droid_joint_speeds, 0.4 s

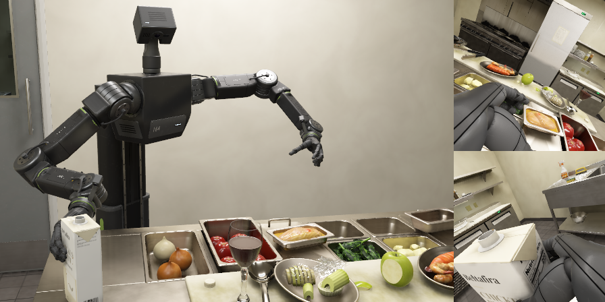R joints -33 45 30 110 -9 -59 147, 389 -630 133, 84 -29 -46, -34 -94 -4, 54, tips 11 5 104, 18 72 105, 3 72 106, -10 74 103, -24 65 91. L joints 104 54 -139 82 -153 -44 -47, 556 202 210, -24 -90 -38, -97 26 0, 81, tips 12 11 103, 17 -89 104, 3 -90 105, -11 -90 102, -24 -88 86. Torso joints 842. Camera 1177 -1268 572, -52 82 -22, 84 54 2

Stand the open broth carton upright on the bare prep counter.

[0.04, -0.04, -0.02, -0.03, -0.03, 0.03, -0.01, 0.51, -0.002, -0.008, 0.005, 0.000, 0.005, 0.002, 0.000, 0.000, 0.000, 0.000, 0.000, 0.000, 0.000, 0.000, 0.000, 0.00, 0.00, 0.00, 0.00, 0.00, 0.00, 0.00, 0.00, 0.000, 0.000, 0.000, 0.000, 0.000, 0.000, 0.000, 0.000, 0.000, 0.000, 0.000, 0.000, 0.000, 0.000, 0.000, 0.000]
